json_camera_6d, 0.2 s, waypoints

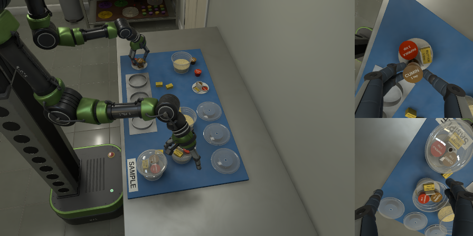R 21 142 959, -2 62 78, -79 -49 37, 126, tips 0 -74 145, 12 72 147, -12 72 147. L -211 -329 1437, -2 62 78, 82 -44 37, 32, tips 0 24 145, 12 -24 147, -12 -25 147. Base. Camera 985, 2 -62 -78
{"right": {"position": [0.021, 0.142, 0.959], "rotation": [-0.617, 0.608, -0.499, -0.786, -0.493, 0.372], "gripper": 0.126, "thumb": [0.000, -0.074, 0.145], "index": [0.012, 0.072, 0.147], "middle": [-0.012, 0.072, 0.147]}, "left": {"position": [-0.211, -0.329, 1.437], "rotation": [-0.568, -0.651, 0.504, 0.823, -0.436, 0.365], "gripper": 0.032, "thumb": [0.000, 0.024, 0.145], "index": [0.012, -0.024, 0.147], "middle": [-0.012, -0.025, 0.147]}, "base": [0.000, 0.000, 0.000]}

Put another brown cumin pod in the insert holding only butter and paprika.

{"right": {"position": [0.021, 0.142, 0.959], "rotation": [-0.617, 0.608, -0.499, -0.786, -0.494, 0.371], "gripper": 0.126, "thumb": [0.000, -0.074, 0.145], "index": [0.012, 0.072, 0.147], "middle": [-0.012, 0.072, 0.146]}, "left": {"position": [-0.212, -0.319, 1.451], "rotation": [-0.569, -0.650, 0.504, 0.822, -0.437, 0.364], "gripper": 0.017, "thumb": [0.000, 0.016, 0.143], "index": [0.012, -0.017, 0.145], "middle": [-0.012, -0.018, 0.145]}, "base": [0.000, 0.000, 0.000]}
